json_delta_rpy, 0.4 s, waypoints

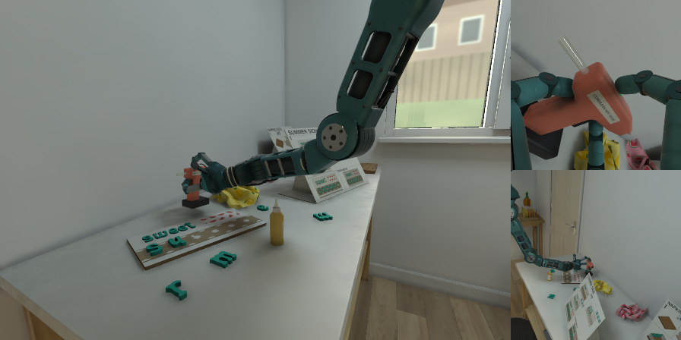R 674 87 131, 99 11 -1, 11 -89 45, 48, tips 0 -31 139, 28 16 142, -30 17 145. Base. Camera -29 463 287, 72 -67 -19, -68 -73 -3

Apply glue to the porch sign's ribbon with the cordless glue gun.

{"arm": {"position": {"x": 1.5, "y": -1.8, "z": -22.5}, "rotation": {"roll": -0.9, "pitch": -1.0, "yaw": -0.3}, "grip": 0.23, "thumb": {"thumb_x": 0.0, "thumb_y": 5.7, "thumb_z": -3.1}, "index": {"index_x": -1.0, "index_y": -5.0, "index_z": -1.0}, "middle": {"middle_x": 3.8, "middle_y": -7.5, "middle_z": -2.3}}}
